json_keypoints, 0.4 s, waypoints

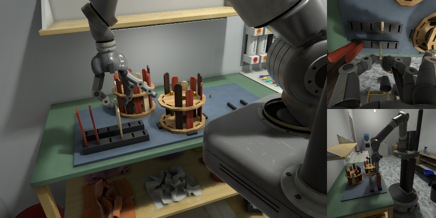R 564 181 187, -1 -3 -100, -27 -96 3, 25, tips 0 -25 175, 30 119 162, 0 23 178, -30 125 157. Base. Camera -137 426 521, 76 -46 -46, -55 -84 -6
{"arm": {"points": [564.9, 184.1, 306.7, 570.2, 202.7, 186.1, 558.0, 159.0, 187.3], "thumb": [0.0, -25.5, 175.4], "index": [30.3, 118.7, 162.2], "middle": [0.0, 23.3, 178.1], "ring": [-30.3, 124.5, 156.8]}, "base": [0.0, 0.0, 0.000]}

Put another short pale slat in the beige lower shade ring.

{"arm": {"points": [564.8, 184.3, 293.5, 569.0, 198.5, 173.1, 559.2, 163.5, 174.1], "thumb": [0.0, -20.4, 175.9], "index": [30.3, 124.3, 156.6], "middle": [0.0, 16.4, 178.1], "ring": [-30.3, 124.2, 157.2]}}
